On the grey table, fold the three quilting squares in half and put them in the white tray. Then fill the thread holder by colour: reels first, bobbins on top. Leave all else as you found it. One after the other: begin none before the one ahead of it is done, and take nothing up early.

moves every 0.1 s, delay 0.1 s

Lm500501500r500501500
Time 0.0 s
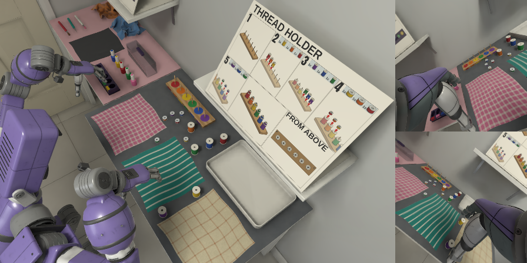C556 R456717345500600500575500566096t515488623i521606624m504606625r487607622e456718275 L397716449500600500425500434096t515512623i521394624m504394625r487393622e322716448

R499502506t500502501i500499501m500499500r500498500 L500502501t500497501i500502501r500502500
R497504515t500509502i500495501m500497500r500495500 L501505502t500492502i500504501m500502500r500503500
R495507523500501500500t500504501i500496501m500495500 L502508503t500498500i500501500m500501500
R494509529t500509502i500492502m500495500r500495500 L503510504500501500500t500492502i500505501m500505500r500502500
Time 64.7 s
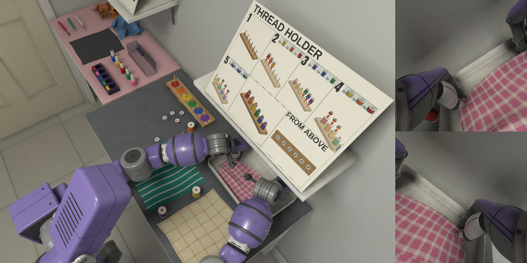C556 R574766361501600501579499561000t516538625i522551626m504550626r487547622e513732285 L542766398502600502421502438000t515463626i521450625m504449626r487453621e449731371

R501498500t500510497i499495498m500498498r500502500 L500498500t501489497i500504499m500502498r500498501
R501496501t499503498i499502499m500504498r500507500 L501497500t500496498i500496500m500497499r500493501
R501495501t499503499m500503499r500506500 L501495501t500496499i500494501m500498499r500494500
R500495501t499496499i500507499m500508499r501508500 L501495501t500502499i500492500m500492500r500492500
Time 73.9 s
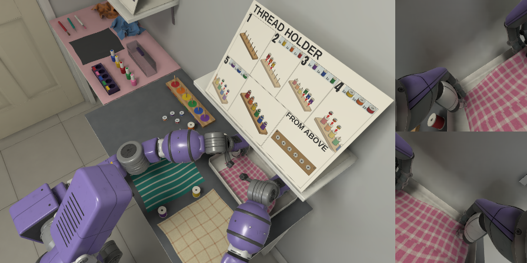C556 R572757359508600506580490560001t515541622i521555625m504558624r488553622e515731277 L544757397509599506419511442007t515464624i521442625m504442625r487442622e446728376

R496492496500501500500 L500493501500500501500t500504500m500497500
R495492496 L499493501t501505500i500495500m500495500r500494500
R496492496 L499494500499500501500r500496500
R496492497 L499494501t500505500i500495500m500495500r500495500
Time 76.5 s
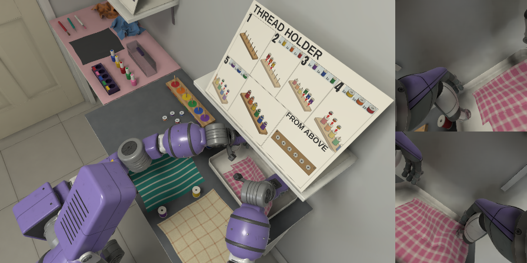C556 R566746354508599506580490559001t515541622i521555625m504558624r488553622e519727269 L543748397506600504419507441050t515486624i521421625m504421625r487420622e448722377

R489500491500500500500 L489501491 B514500500
R489500492 L490500492 B514500500
R491500493 L491500493 B512500500
R493500494 L492500494 B509500500
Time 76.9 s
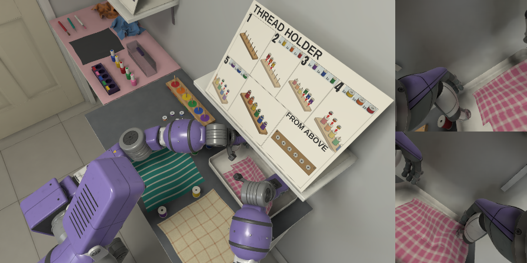C556 R566746354508599506580489559001t515541622i521555625m504558624r488553622e525727268 L543749398506600504419507441050t515486624i521421625m504421625r487420622e448723387

R495500496 L494499496 B506500500
R497499498 L497499498 B504500500
R499499499
hold
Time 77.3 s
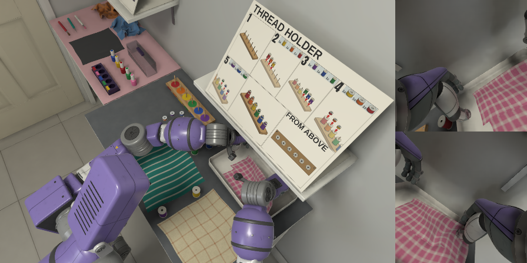C556 R567746354508599506580490559001t515541622i521555625m504558624r488553622e527727268 L543748398506600504419507441050t515486624i521421625m504421625r487420622e448723391

hold
hold
L500500500
hold
hold
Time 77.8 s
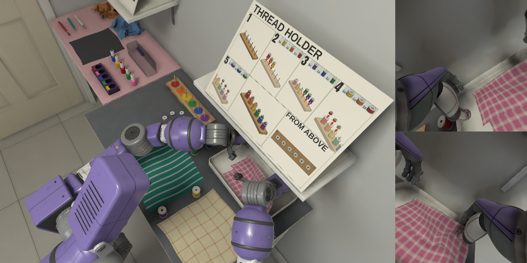C556 R567746354508599506580490559001t515541622i521555625m504558624r488553622e527727268 L543748398506600504419507441050t515486624i521421625m504421625r487420622e448723391

L500500500t500499500m500501500r500501500
L502502499i500501500
L505504498500501501500t500498500i500502500m500502500r500502500
L507507498t500496500
L508508497499501501500t500498500i500502500m500502500r500502500
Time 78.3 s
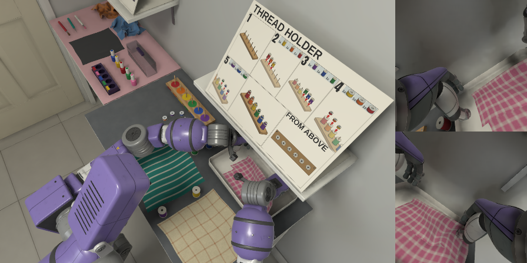C556 R567746354508599506580490559001t515541622i521555625m504558624r488553622e527727268 L544749397505600504419506442047t515484624i521422625m504422625r487421622e449723390

L509509497499502501500t500498500r500502500
L510509497499502501500t500494500i500504500m500502500r500502500
L510510496499502501500t500499500i500501500m500501500
L510510496499502501500t500496500i500503500m500502500r500502500
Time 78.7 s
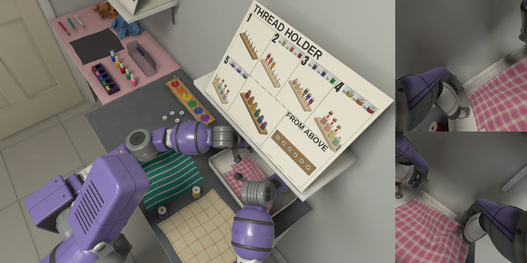C556 R567746354508599506580490559001t515541622i521555625m504558624r488553622e527727268 L548753396503600502417504444040t515480624i521425625m504424625r487424622e453725387

L510510497500502501500t500501500i500501500
L509511497500501501500i500499500m500501500
L508511497499501501500i500500501m500501500
L507510498t500499500i500500501r500501500
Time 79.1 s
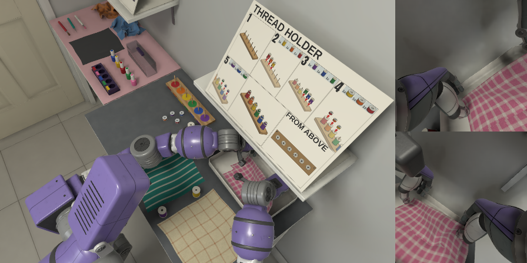C556 R567746354508599506580490559001t515541622i521555625m504558624r488553622e527727268 L552758394501600501416502446039t515480624i521425625m504426625r487425622e457726381

L505509498500501500500t500499500i500502500
L503508499
L502508500
L501508500m500501500
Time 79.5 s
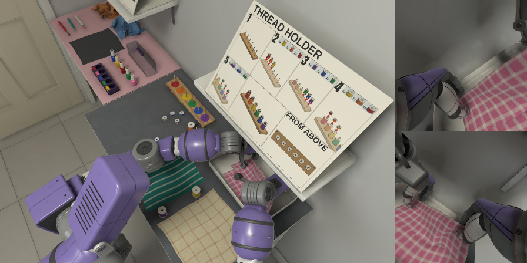C556 R567746354508599506580490559001t515541622i521555625m504558624r488553622e527727268 L554762394501600501415501447037t515479624i521427626m504426625r487426622e459728379

L500509500e500501503
L500508500
L500507500
L500507500
